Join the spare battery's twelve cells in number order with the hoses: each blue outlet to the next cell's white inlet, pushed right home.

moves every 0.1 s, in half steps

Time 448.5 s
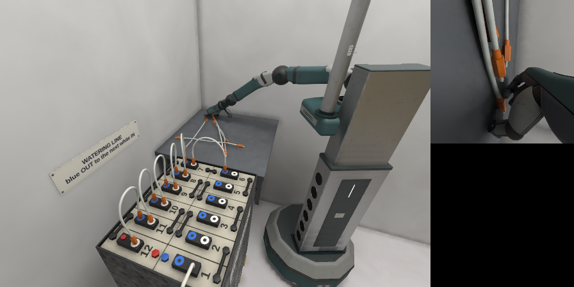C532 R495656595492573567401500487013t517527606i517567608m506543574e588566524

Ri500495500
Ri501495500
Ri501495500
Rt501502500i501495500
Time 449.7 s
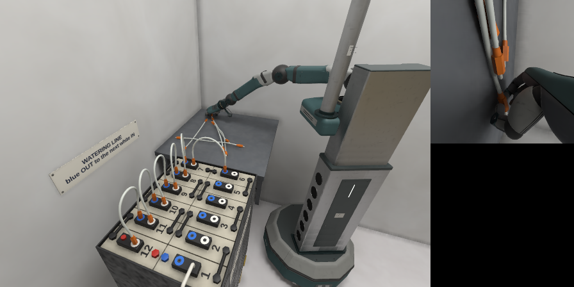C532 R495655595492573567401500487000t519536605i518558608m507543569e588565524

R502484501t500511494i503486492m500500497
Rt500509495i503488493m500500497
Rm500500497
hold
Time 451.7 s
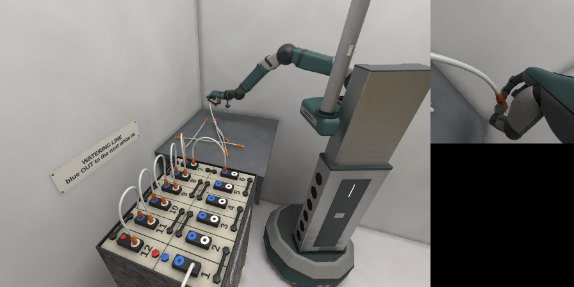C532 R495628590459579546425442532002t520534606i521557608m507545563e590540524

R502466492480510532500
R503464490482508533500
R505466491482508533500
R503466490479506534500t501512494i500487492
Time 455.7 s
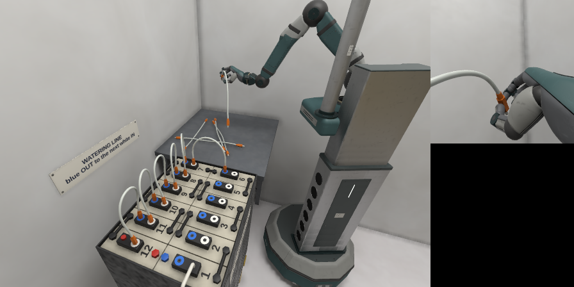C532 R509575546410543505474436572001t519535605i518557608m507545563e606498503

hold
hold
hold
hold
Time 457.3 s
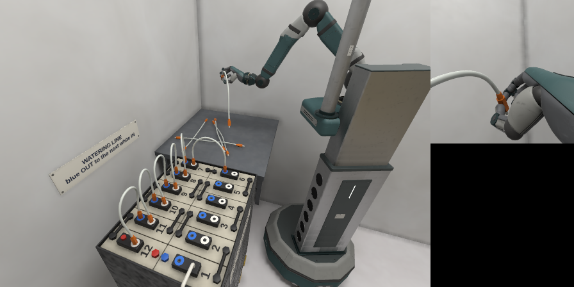C532 R509576545410543505474436572001t519535605i519557608m507545563e606498502

R500498496 B473500502
B464500504
B455500504
B448500505
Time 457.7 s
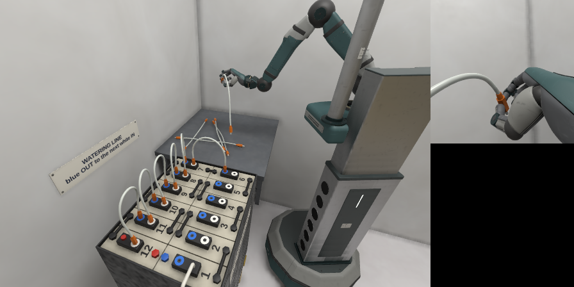C532 R508575528410543504473436572001t518535605i519557608m507545563e606498488

B441500505
B436500506
B432499506
B429499507
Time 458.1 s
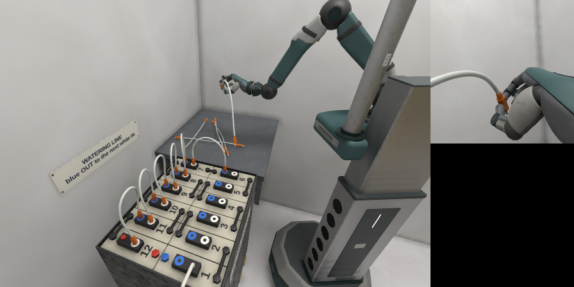C532 R507575498410543502472436572001t518535605i519557608m507545563e605498461

B426499506
Rt501521489i506477480 B426500504
B427500505
B428500506
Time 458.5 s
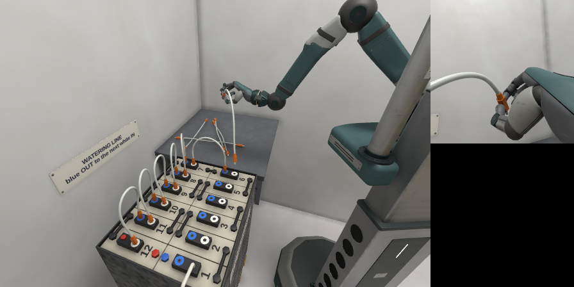C532 R507575466410543501471436571002t518535605i518557608m507545563e606498430

Ri506477479 B431499507
Rt502522487i506476478 B436499506
B442500505
Rt502521489i506477480 B448500503
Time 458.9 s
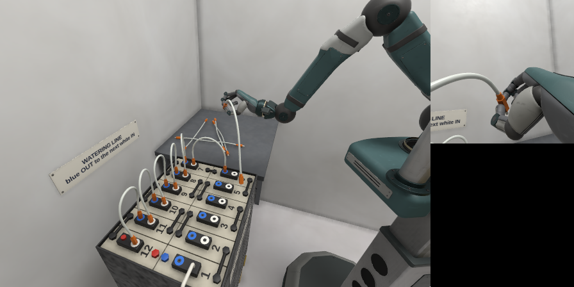C532 R508575437410543500470436571002t518535605i519557608m507545563e607498403

Rt501517492i505480483m500500499 B455500503
Rt500514494i504482486 B464500504
Rt500513494i504483486 B473500503
Rt500509497i503486489 B482500502
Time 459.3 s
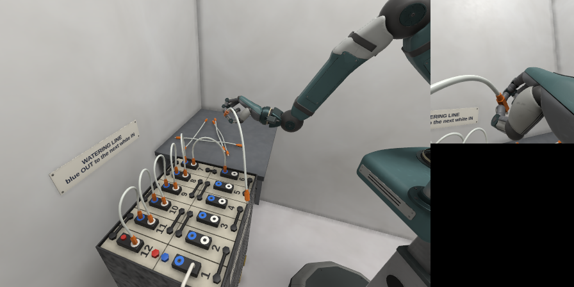C532 R508575422410543499469436570002t517534606i519557608m507545562e608498386

Rt500508497i503487490 B491500501
hold
Rt501509496m500500501
hold
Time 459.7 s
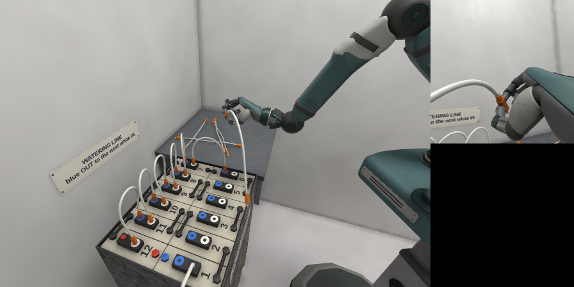C532 R508575421410543499469436570003t516534606i518557608m507545562e608498384

Rt502512494i504485488
Rt502515493i504483486
Rt503518491i505481484
Rt503521489i505479482
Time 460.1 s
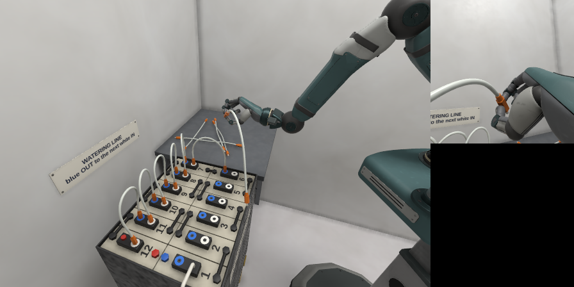C532 R508575420410543499469436570003t517534606i519557608m507545563e608498384

Rt504523487i506477480
Rt504524486i506476478
hold
Rt503523487
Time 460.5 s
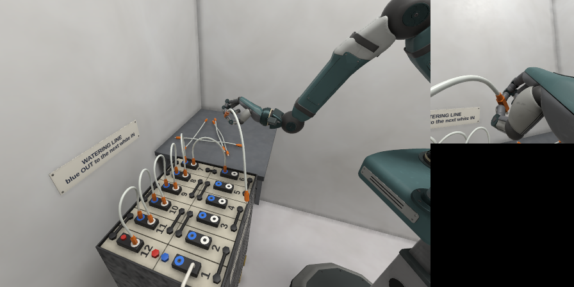C532 R508575420410543499469436570002t517535606i519557608m507545563e608498384

hold
hold
R497504494498498504500
R492512485493496508500
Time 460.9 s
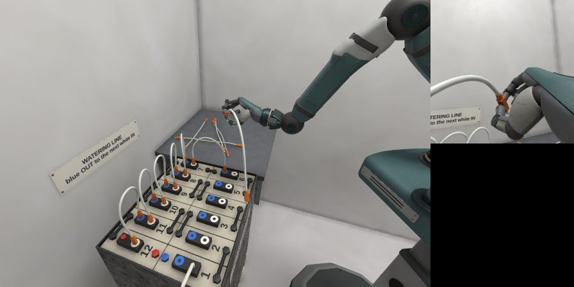C532 R507576419409541498470436571002t517535606i519557608m507545563e607499384

R484524471491494513500t503521489i506477480
R480536462488490518500t502519491i505479482
R475554454484488521500t502515493i504482485m500500499
R475570454482488520500t501511496i503485488m500501498
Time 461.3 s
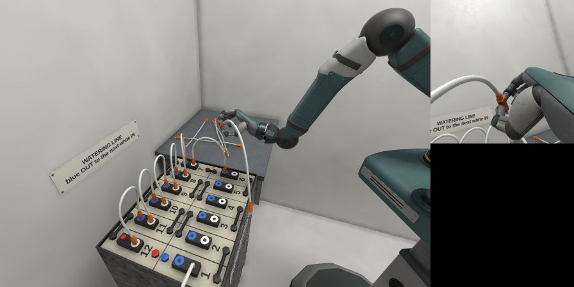C532 R503584411405529488473439575002t517534606i519557608m507545562e599507384

R480586466485490515500t501508497i503487490m500500499
R489596478489494508500
R496600491489496499500t502512495i503485488m500499501
R498600499488498493500t502515493i504483486
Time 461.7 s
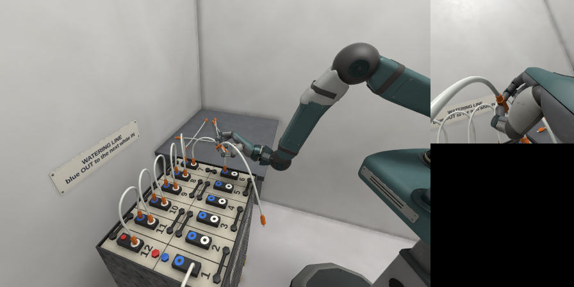C532 R500604407405524482472445579003t517533606i518557608m507545562e588525386

R500598504485500490500t503518491i505481484
R499596506483500486500t503521489i506479482
R498586508481500485500t503523487i506477480
R499568506480500487500t503524486i506477479
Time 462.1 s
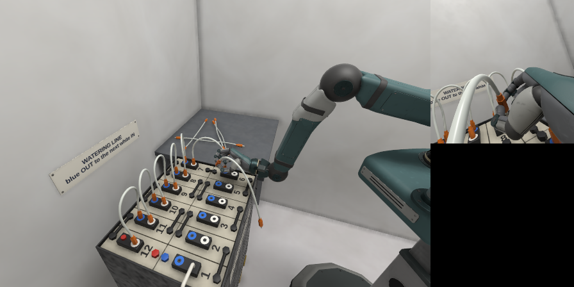C532 R500623408407529479467458585002t517534606i518557608m507545562e584537387

R502548505485500490500
R502530505490500493500
R500514504
hold
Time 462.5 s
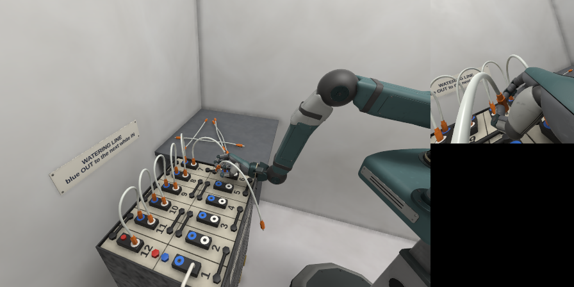C532 R500628409408532477466464587002t517534606i519557608m507545562e584541388

R502500501
hold
Rt502520490i505478482
Rt502516493i505481485m500501499
R501506498497500496500t501512496i503484488m500501498
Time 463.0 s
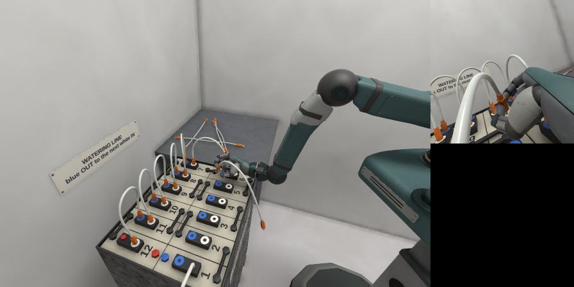C532 R500628409408532477466464587002t517534606i518557608m507545562e584541388

R503520495492500489500t501508497i503487490m500501499
R505532491489500483500t501510496i503486489
R507538488486500479500t501514493i503484487m500499501
R506534489488500480500t502517491i504482485m500499502
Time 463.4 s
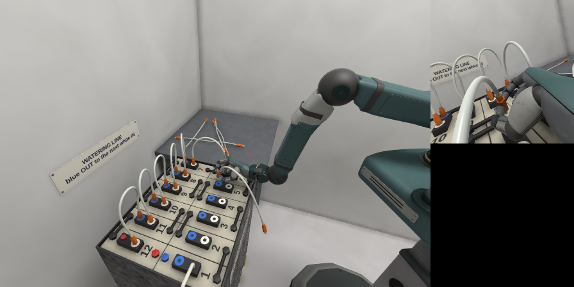C532 R501636407412541474462476589003t517533607i519557607m507545561e583540387

R502526492492500485500t502520489i504480483
R500514496496500491500t503522487i505478481
R501506498497500496500t503524486i505477479
hold
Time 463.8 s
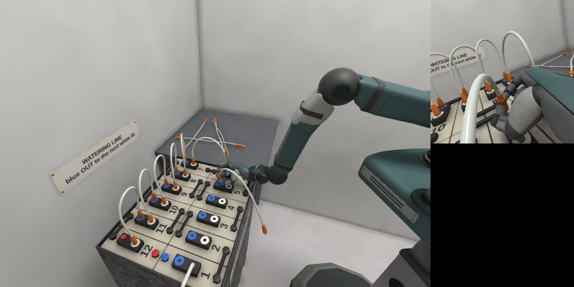C532 R501639406415544473461480590002t517534606i519557607m507545563e583539387

Rt503520490i505479482m500500499
Rt502516493i504482485m500501498
R501500498498500499500t501512495i503485488
R501502498493500496500t501509497i503487490
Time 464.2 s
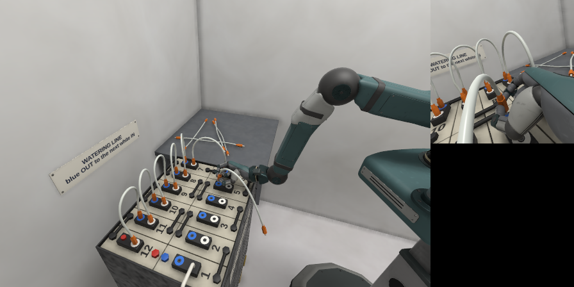C532 R501639406415545472461481590003t517534606i519557607m507546561e583539387

R501504498490502493500m500500501
R500506500492502493500t501511496i503486490
R500506500496500495500t501510496i503487491m500499501
R500508500496500498500
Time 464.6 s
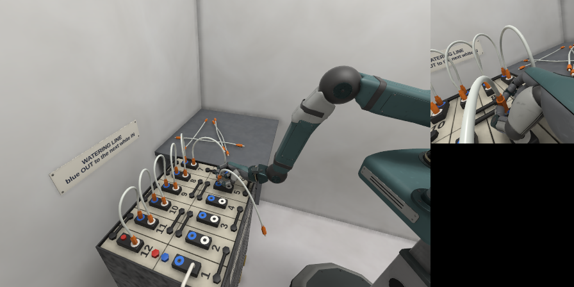C532 R501640406416547471461487591003t517533607i519557607m507545562e584538387

R500506500498500499500t501512495i503486490
R500508500t501510496i503487491m500500501
R500508500t501513494i503485489
R500508500t501510496i502487491
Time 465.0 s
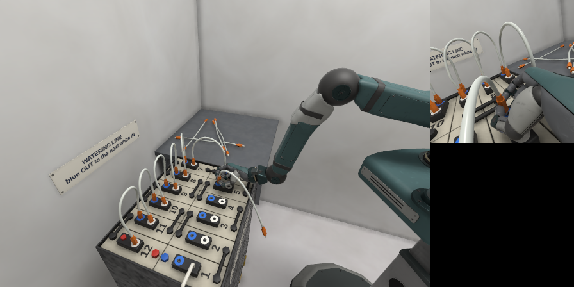C532 R501641406416546471461488591003t517533607i519557607m507545563e583540387

R502506501t501513494i503485489
Rt502516492i503483487
R500502500t502513494i501486489
Rt503516492i503483487
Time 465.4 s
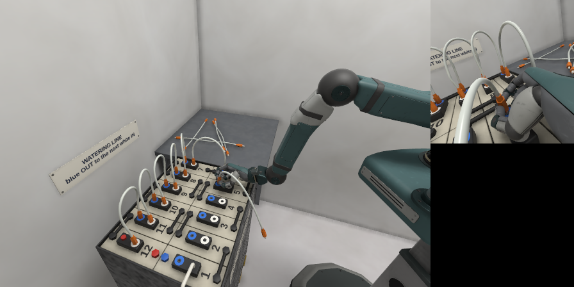C532 R501642406416546471461488591003t517533607i519557607m507545563e583540387

Rt503519490i504481485
R500502500496500495500t504523487i505479482
R499504502488502489500t504525485i506477480
R499506502484504487500
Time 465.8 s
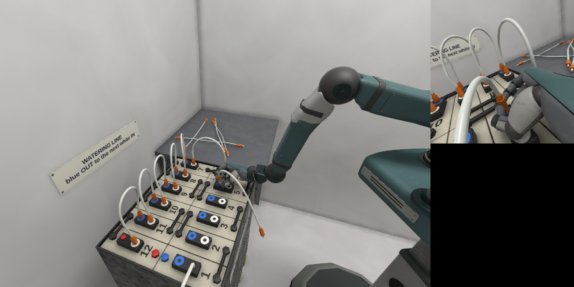C532 R501642406418548469462494592002t517534606i519557607m507545563e584539387

R500508500
R504512497t504523486
R505516496
R505520496
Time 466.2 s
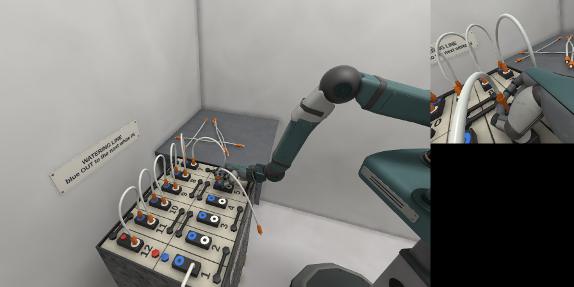C532 R501643406419549469462496593001t519535605i518558608m507545563e584538387

R506522494t502522488i506476479
R507522495
R507524495
R507526495t502523485i505476482
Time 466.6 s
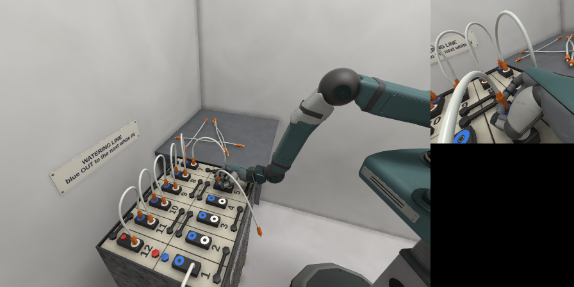C532 R501644406419549469462496592000t519536604i519557607m507545563e583540387

R507528495
hold
hold
R506524497
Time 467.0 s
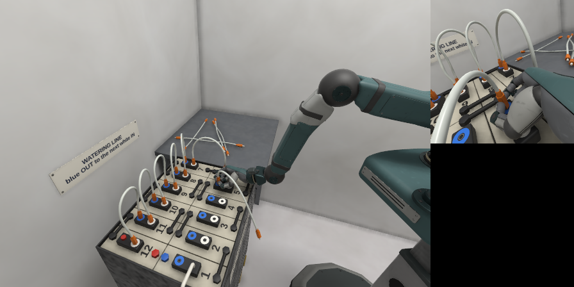C532 R501645406419549469462496592000t520537603i519558607m507545563e583540387

hold
hold
R503506499
R500496500
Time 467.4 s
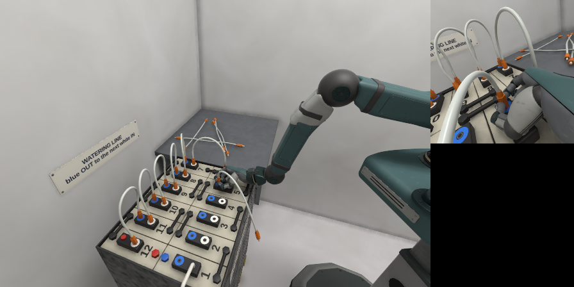C532 R501645406419550468462497592000t519537604i519558608m507545563e583540387

R500496500
R500496500
Rt502518489i505479484m500500499
Rt502515491i504482487m500501498
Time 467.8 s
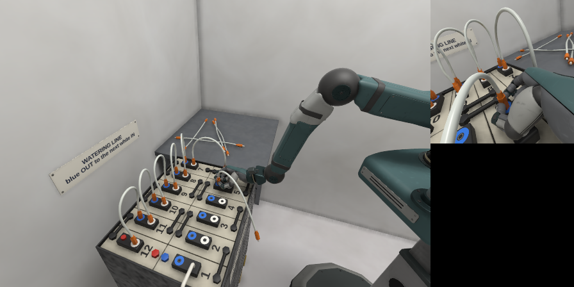C532 R501645406419549468462497593000t518537604i518558608m507545562e583540387

Rt501510495i502487492
Rt500504499i501495498m500500501
Rt500499500i498501500
Rt500497500i494503500
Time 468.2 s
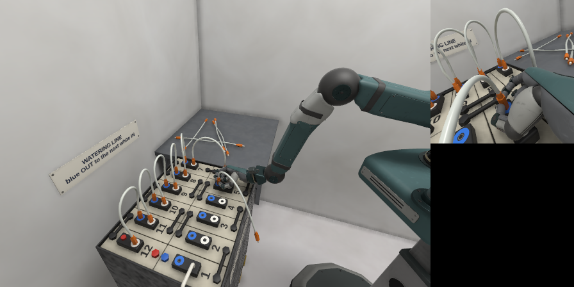C532 R501645406419549468462497593003t518535605i519560609m507546563e583539387

Rt500496500i497504499
Rt499489502i498510498m500499505
Rt499488503m500499506
Rt499494501i499505499m500500506
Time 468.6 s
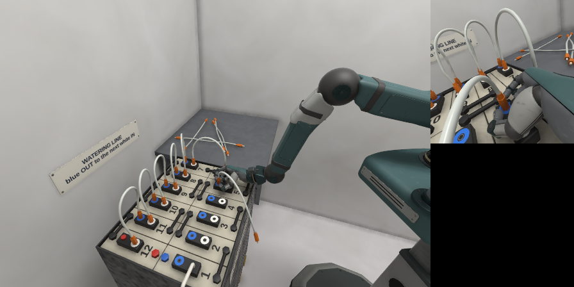C532 R501645406419549468462497593018t517524607i517569607m507544568e583539387

Rt499500500m500500506
R502492501t500503500m500499505
R502484501498502499500m500499504
R503476504496502498500
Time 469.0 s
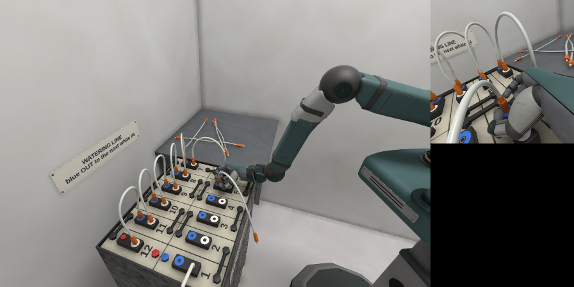C532 R501643406419549468463498593015t517526607i517569607m507544573e584538387

R504474505
R504476505498502499500
R504482502
R502490501
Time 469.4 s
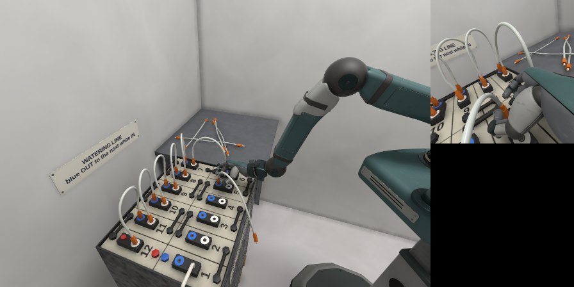C532 R502638407419550468463500593015t517526607i517569607m507544574e585533387

R500496500
hold
hold
hold
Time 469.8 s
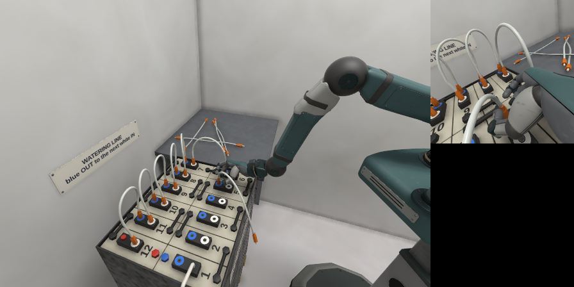C532 R502638407419550468463500593015t517526607i517569607m507544574e585533387

hold
R502498496t500501500i500498501
R504498493t500504500i500496501
Ri500495501
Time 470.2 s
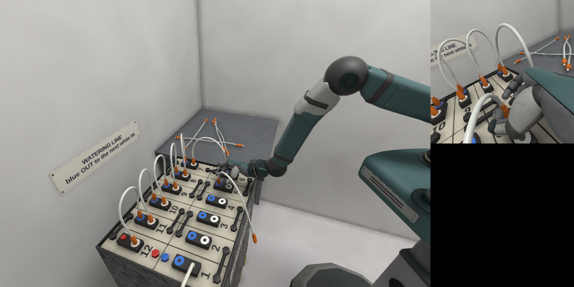C532 R502638406419549468463500593012t517528607i517566608m507544574e585532386

R502498496500500500500i501495500
Rt501502500i501494500
R500500500i501494500
Rt500497500i501495500
